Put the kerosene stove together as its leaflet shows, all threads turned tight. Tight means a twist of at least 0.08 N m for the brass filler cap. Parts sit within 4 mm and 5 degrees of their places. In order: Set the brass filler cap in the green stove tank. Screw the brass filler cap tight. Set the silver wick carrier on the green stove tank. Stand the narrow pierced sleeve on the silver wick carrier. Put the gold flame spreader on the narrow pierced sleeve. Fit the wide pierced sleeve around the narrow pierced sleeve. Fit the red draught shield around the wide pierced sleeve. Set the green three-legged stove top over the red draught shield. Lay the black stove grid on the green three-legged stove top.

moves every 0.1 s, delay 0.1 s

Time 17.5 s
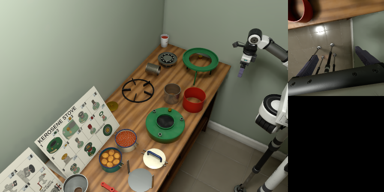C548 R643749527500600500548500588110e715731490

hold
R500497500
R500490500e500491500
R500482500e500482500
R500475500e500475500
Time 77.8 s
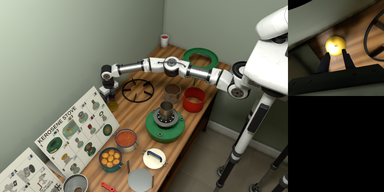C548 R447797511500600500571500571036e537726508

R501532499500501499500
R500528499500501500464
R500518500
R500509500
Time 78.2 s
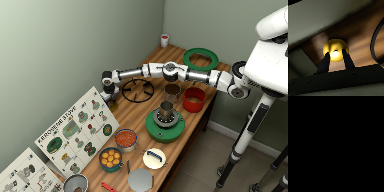C548 R447808510500600500571500570036e536733506

R500503500
hold
hold
hold
hold
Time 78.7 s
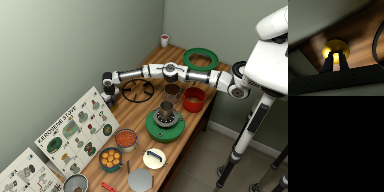C548 R447809510500600500571500570016e536733506

hold
R501485499500499500500
R504468498500497500500
R513454494500490500500
R524453489500482500500e520458538
R532457485500474500500e526456539
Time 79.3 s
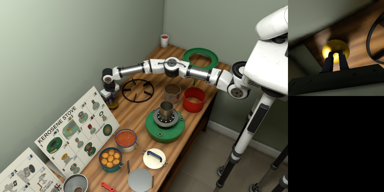C548 R451796509500600501565500576016e541721517

R538462482499470499500e527461534
R541468480499467499500e527469530
R542470479500465499500
R542473479500463500500
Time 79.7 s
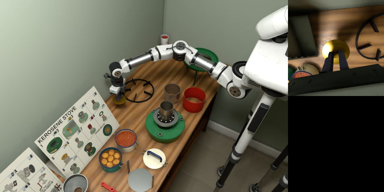C548 R465782502500600500529500596016e552707530

R541474479500463499500e524480519
R539475481499463499500e523481516
R538476481500464499500e521483513
R539476481500464500500e521486513
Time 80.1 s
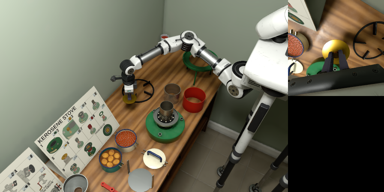C548 R482771494500600500479500598016e562700537

R539476480500464500500e520487511
R539476480499463499500e518497513
R540475480500463499500e516505514
R541474480500464499500e515503512
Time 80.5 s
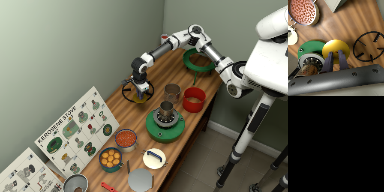C548 R497762486500600500435500576016e570698542

R543474480500464499500e515497509
R544474478500466499500e515493507
R545477477500468500500e513494506
R547485477500473499500e511497506
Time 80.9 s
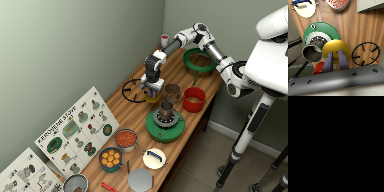C548 R514752478500600501407499537016e576695545

R545496478499478499500e508501505
R532512484499487499500e504506504
R517523491
R506520496
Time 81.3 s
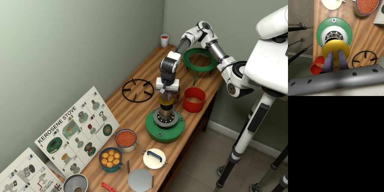C548 R530752471500600501401500512016e578697547

hold
hold
hold
R497506500
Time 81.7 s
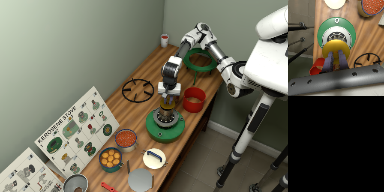C548 R531756470500600500401500512016e578698548

R496512500501501500500
R497514500
R499511500
R500507500
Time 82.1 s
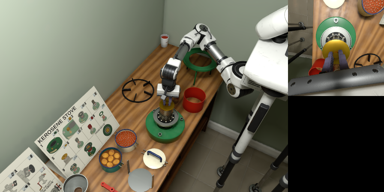C548 R529760470500600501401500513016e576700547

hold
hold
R500501500500500500514
hold
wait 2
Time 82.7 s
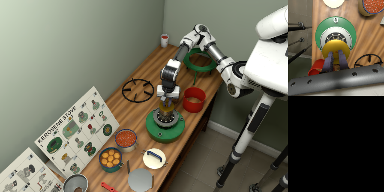C548 R530761470500600501401500513020e576700547

hold
hold
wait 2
R501485503e505492500
R503472509500498500540e512489503
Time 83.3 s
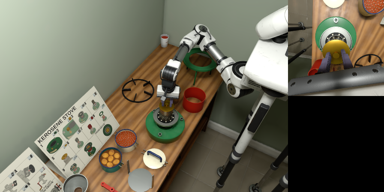C548 R530761470500600501401500513030e576700547

R508476524500494500540e526495512
R514495539500488500540e538510521
R516513547500483500540e544522525
R516524548500479500540e545530524
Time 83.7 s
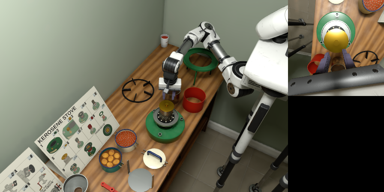C548 R533754481500600501400500502051e590702554

R515530545500478500540e544532520
R515532545500477500540e545533516
R515532545500477500500e545532512
R516532545500477500500e546528508
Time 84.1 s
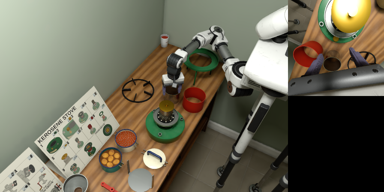C548 R539766500500600500404500471091e608715562

R515532544500480500500e546524505
R515531543500484500500
R513528538501490500500
R510522530501495500500
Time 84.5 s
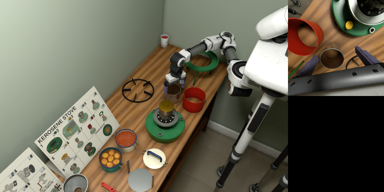C548 R545779517500600499415500448110e625725563

R506512517
R502504507
hold
hold
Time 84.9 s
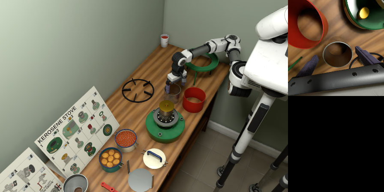C548 R547783523500600500416500446110e629727562

hold
R499511500
R498522501
R497526503e499510500
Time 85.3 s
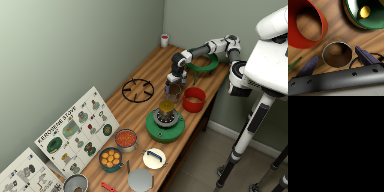C548 R547787523500600500416500446110e629729562

R495522506
R494517510
R493514511
R494509509
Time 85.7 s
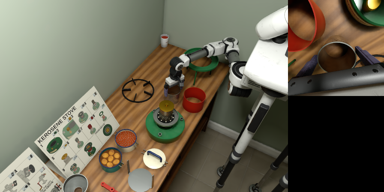C548 R545795527500600500416500446110e628732562

R496505505
R499502502
R500501500
hold
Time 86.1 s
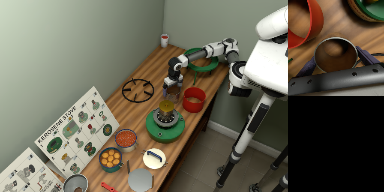C548 R544796528500600500416500446110e628733562

R500500500500500500460
R500500500500500500460
R500500500500500500460
hold
R500500500500500500460
R500500500500500500490
